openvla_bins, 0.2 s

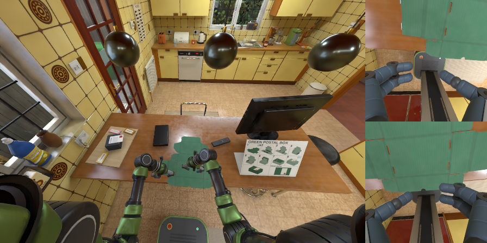R 71 335 839, 0 68 73, 100 5 -5, 46, tips 0 -32 129, 12 31 131, -12 31 131. L -123 364 810, 8 68 73, 99 -1 -11, 46, tips 0 32 129, 12 -31 130, -12 -31 130. Base. Camera 982, 0 -68 -74

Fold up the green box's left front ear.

128 128 128 128 128 128 93 128 128 128 128 128 128 128 128 128 128 128 128 128 128 128 93 128 128 128 128 128 128 128 128 128 140 109 125
